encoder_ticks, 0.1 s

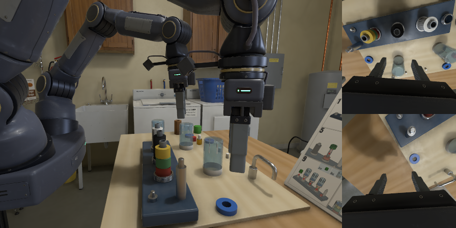R joints -8 34 -42 81 5 62 3, 494 -407 164, 0 0 -100, 53 85 0, 63. L joints -44 58 -2 62 -15 71 25, 487 -154 195, 7 -3 -100, 39 92 0, 63. Torso joints 572. Base. Camera 315 -646 280, 27 95 -17, 96 -27 0
1961,2438,1573,2972,2103,2757,2087,63,1550,2705,2026,2750,1874,2851,2336,63,572,0,0,2048

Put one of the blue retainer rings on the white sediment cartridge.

1941,2502,1597,2990,2124,2693,2133,63,1616,2692,2016,2777,1857,2790,2271,63,572,0,0,2048
